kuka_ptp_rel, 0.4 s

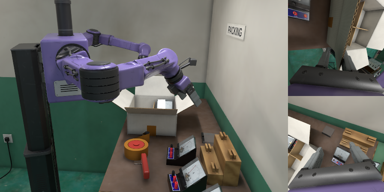R joints 111 85 70 130 49 68 22, 508 -289 279, 61 13 -78, 20 -98 0, 82. L joints 106 66 63 94 99 92 -31, 479 290 208, -18 -46 -87, -33 -80 49, 37. Torso joints 821. Base. Camera 63 -1099 601, 28 90 -32, 96 -29 1

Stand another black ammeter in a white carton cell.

R: PTP_REL {A1 -0.02, A2 -0.17, A3 -0.01, A4 -0.11, A5 -0.01, A6 -0.01, A7 0.07}
L: PTP_REL {A1 -0.27, A2 -0.16, A3 -0.07, A4 -0.63, A5 0.58, A6 0.20, A7 -0.75}
L: GRIP(40.4)
